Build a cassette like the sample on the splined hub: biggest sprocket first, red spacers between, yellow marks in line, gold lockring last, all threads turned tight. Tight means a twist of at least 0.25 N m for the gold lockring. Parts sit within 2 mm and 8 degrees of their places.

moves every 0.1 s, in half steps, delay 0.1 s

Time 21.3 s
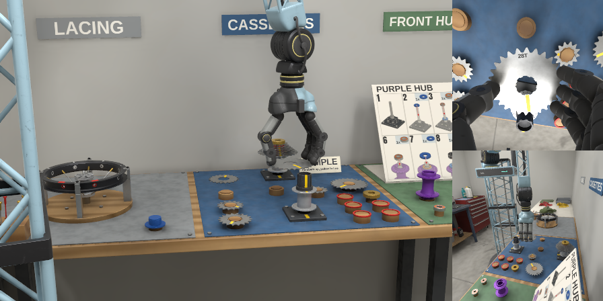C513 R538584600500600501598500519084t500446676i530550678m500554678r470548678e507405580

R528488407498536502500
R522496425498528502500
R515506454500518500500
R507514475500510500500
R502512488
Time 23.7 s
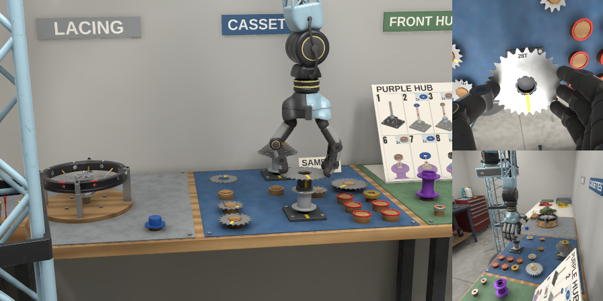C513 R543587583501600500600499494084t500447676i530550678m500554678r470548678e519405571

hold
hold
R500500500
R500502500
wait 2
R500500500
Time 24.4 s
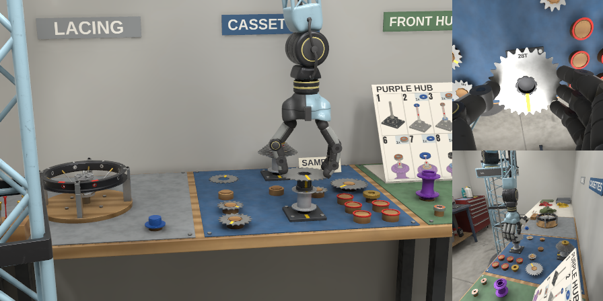C513 R543587583501600500600499493084t500447676i530550678m500554678r470549678e519405572

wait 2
R500504500
R500510500
R502516500
R502518500
R500516500
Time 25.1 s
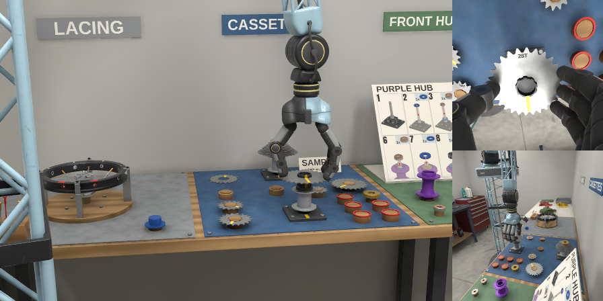C513 R543590583501600500600499493084t500447676i530550678m500554678r470548678e520408572

R500516500
R500516500
R500512500
R500506500
R500504500
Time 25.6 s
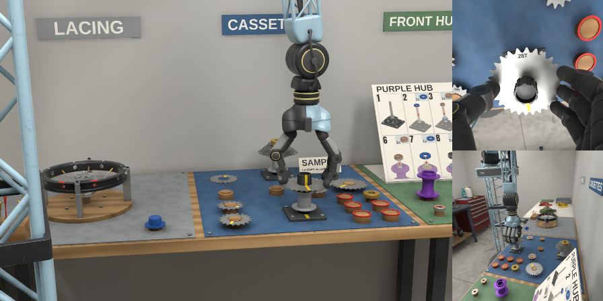C513 R543594583501600500600499493084t500447676i530550678m500554678r470548678e521412572

hold
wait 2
Rt500506500i500496500
Rt500500502i500504500m500503502r500504500
Rt500487504i500527502m500513503r500527503
Rt500473503i500561488m500529502r500563489
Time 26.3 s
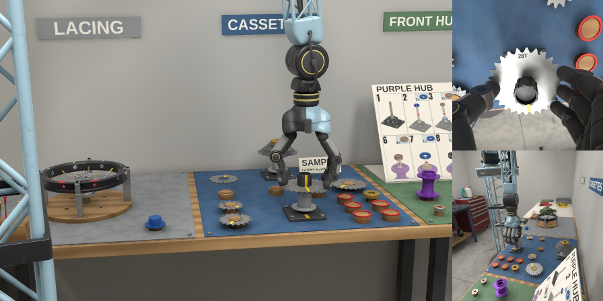C513 R543594583501600500600499493089t500445678i530556679m500558680r470555680e521412572

Rt500466500i500565480m500531499r500566480
Rt500474497i500546479m500519498
Rt500483496i500522486m500511497r500520487
Rr500509493
Rt500494498i500504497m500504499r500505496
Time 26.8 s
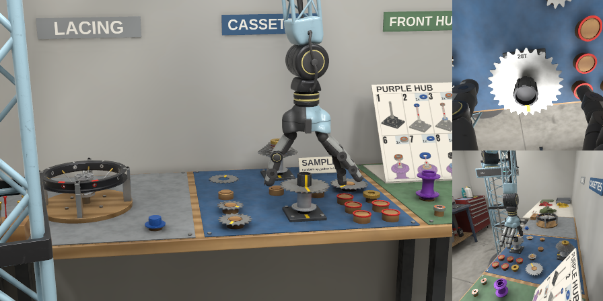C513 R543594583501600500600499493152t500411677i530623659m500589678r470623659e521412572

Rt500499499m500499500
R500494500t500504499m500494500
R500488500t500508500m500490500
R500480500t500510500m500489500
R500474498500502500500t500511500m500490500
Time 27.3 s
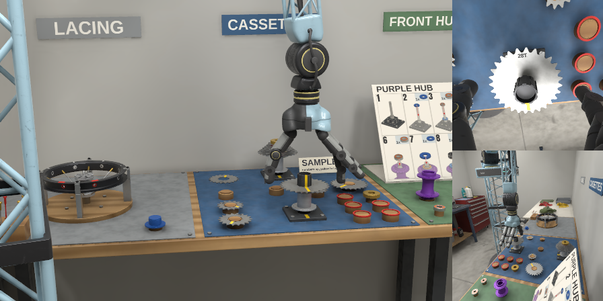C513 R543592583501600500600499493141t500416676i530625657m500580678r470623658e521410572

R505468497500510500500t500509500m500490500
R511468496500520500500t500507500m500490500
R520474493500530500500t500506500m500489500
R524482490500540500500t500506500m500489500
R524488490500544502500t500507499m500489500e491498506
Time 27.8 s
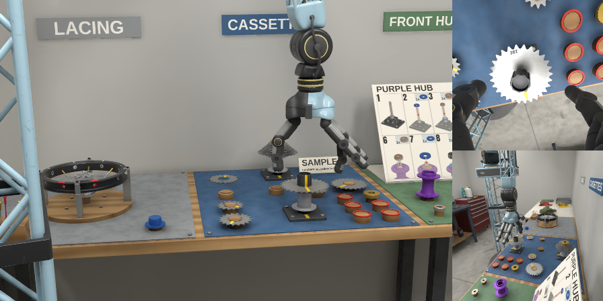C513 R546585582501600500596499472113t500427677i530625657m500564678r470623658e519404571

R526488491500546500500t500508499m500489500e486498510
R526490491500546500500t500508499m500488500e488502510
R527492489500546500500t500508500m500488499
R526498491500544500500t500509500m500488494
R527502489500544500500t500509500m500489489
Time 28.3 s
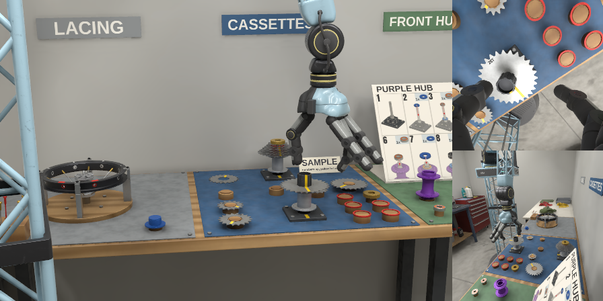C513 R553583579500600500577500436085t500438676i530625657m500546677r470623658e516404573

R524508490500546500500t500510500m500489485
R526514491500546500500t500510500m500496493
R527522489500546500500t500509498m500496492
R527526489500544500500t500510493
R525528488500544500500t500511488
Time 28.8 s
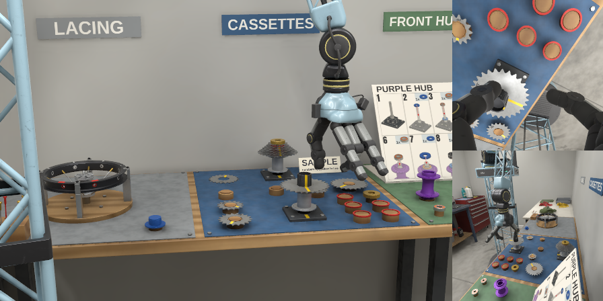C513 R560587577500600500544500410059t500452674i530625657m500535661r470623658e516411576

R524526490500544500500t500511485
R524528490500546500500t500508492m500498499r500501499
R526528491500546498500t500502502i500498502m500495498r500499501
R527530489500546498500t500497501i500499500m500500501r500501499
R526528491500544500500t500501496m500502501r500502498e498546512
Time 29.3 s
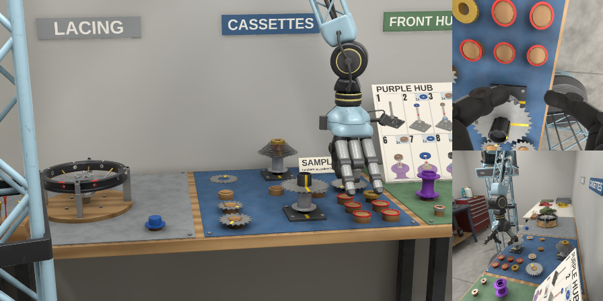C513 R567595574500600500504500400046t500462664i530624658m500531659r470623659e517421578

R524530490500544500500t500500498m500499500r500501499
R526528491500544500500t500500498m500501500r500503497
R524526490500542498500t500501498i500503497r500503497
R522524490500538498500i500503497
R518524493500532500500i500503497
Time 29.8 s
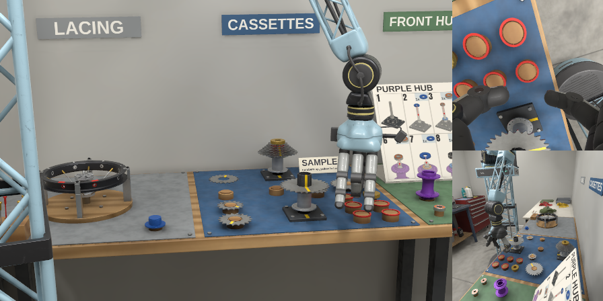C513 R573602572500600500466500406046t500464659i530618663m500533660r470622659e517432579

R513528494500526500500i500503497
R509526498500516500500
R505524497
R502518498500502498500
R500512498
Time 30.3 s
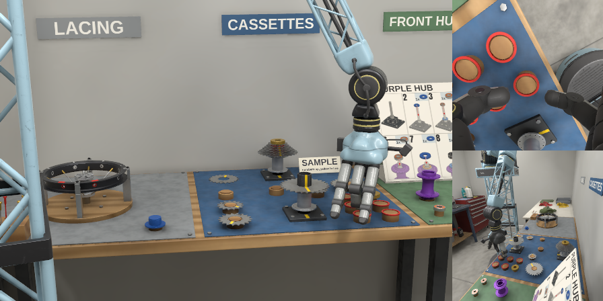C513 R575608571500600500453500412046t500464658i530616665m500533660r470622659e518439579

R500506498i500506495
hold
R500500500
Ri500505496
Ri500505496
